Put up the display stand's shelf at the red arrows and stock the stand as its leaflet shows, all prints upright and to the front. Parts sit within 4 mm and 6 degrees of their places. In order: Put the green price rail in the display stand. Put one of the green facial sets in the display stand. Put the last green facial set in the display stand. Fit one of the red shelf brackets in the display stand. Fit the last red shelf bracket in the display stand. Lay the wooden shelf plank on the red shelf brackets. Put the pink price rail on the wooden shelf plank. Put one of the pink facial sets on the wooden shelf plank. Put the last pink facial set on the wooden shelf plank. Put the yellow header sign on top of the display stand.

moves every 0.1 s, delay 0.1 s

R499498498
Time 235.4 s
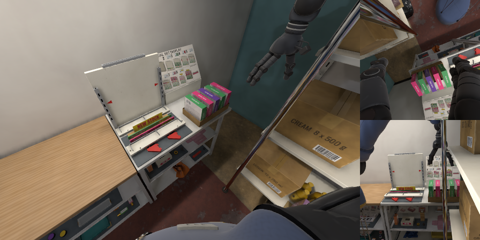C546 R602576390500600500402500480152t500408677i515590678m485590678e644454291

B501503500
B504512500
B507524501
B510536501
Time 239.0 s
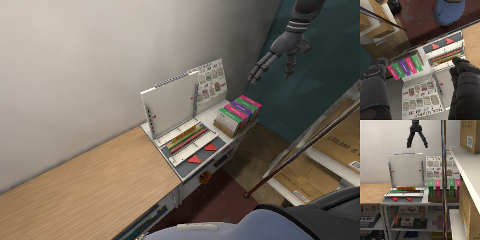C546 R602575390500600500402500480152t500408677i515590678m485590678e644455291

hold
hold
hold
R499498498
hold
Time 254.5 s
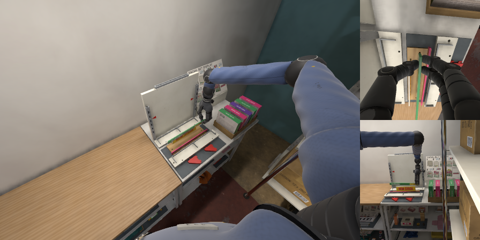C546 R545689434497600491562495421001t500488676i515511678m485511678e618560370

R475497529503501499500e465499515
R474510529504501498500e462506514
R478524524504501498500
R488531512503501499500
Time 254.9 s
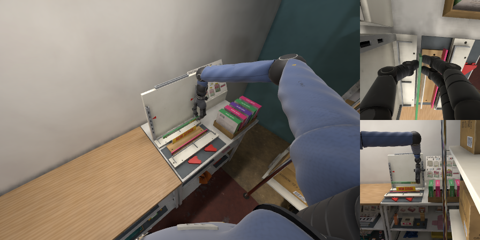C546 R536693446499600495561496421001t500488676i515511678m485511678e605561375

R496529503503500500500m500482491
R501521498
R501511497
R500503498
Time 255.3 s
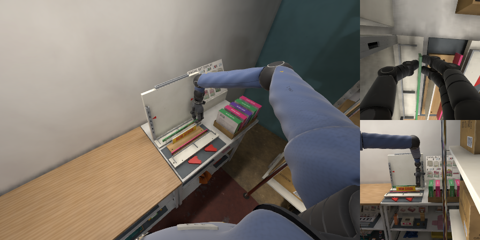C546 R534704448500600497561498421001t500488676i515511678m485511678e599568377

hold
hold
R499499499
hold
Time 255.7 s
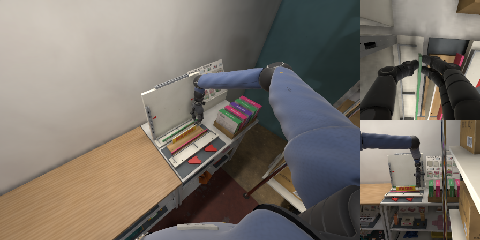C546 R535705448500600498561498421001t500488676i515511678m485511678e599569377

R499499498
R499500498501501500500
R499502498
R499503499500500499500
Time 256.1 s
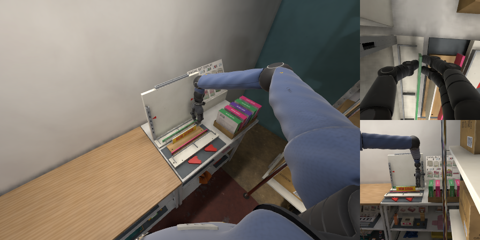C546 R534706448500600499560499420001t500488676i515511678m485511678e599569377

R499503499500500499500
R498503498
R499503498
R500503499
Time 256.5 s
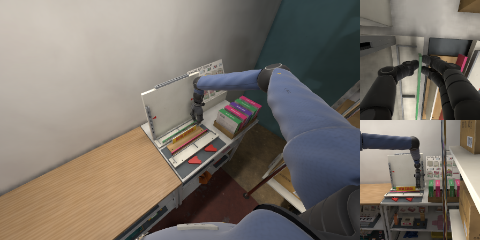C546 R534708448501600499560498420001t500488676i515511678m485511678e598571377

R500503499
R499503498499500501500
R499503499
R500502499500500501500
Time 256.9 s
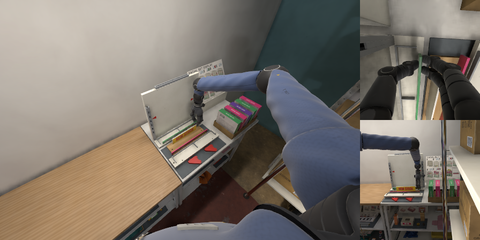C546 R534710448500600498560498420001t500488676i515511678m485511678e597572377

R500502499500500501500
R500502499499500501500
R499502499499500501500
R499501499
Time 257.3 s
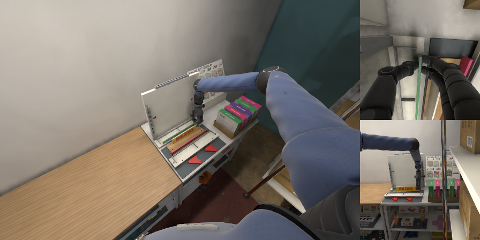C546 R534712448499600497560498420001t500488676i515511678m485511678e597573377

hold
R499498499
hold
hold
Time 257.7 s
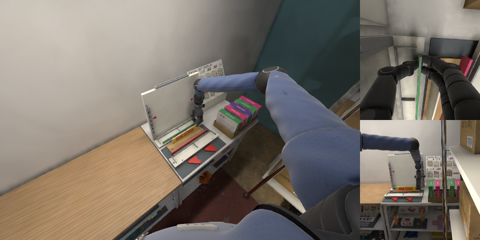C546 R534712448499600497560498420001t500488676i515511677m485511678e597574377

R499498498
hold
hold
Rt500512495i500490496m500490496
Rt500501500i500499500m500499500
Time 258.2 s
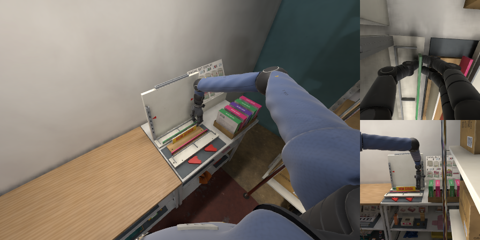C546 R534712448499600497560498420001t500488676i515511677m485511678e597574377

Rt500499500i500501500m500501500
R499499498t500498500i500503500m500502500
Rt500497499i500504499m500503499
Rt500496500i500505500m500505500
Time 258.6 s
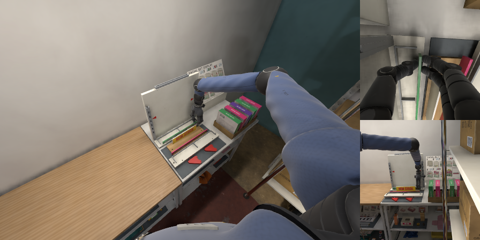C546 R534712448499600497560498420005t500485676i515513678m485513678e597574377

Rt500495500m500505500
Rt500497500
R499496499i500502500
R500492499
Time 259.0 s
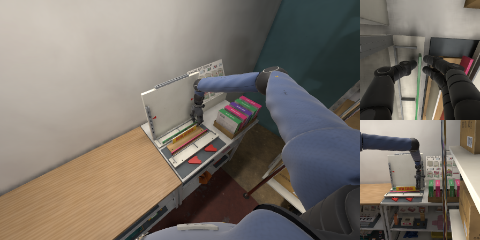C546 R534712448498600497560498420015t500481676i515517678m485518678e597574377

R500486499i500501500
R500479498
R500470498503502500500
R503460497507506500500
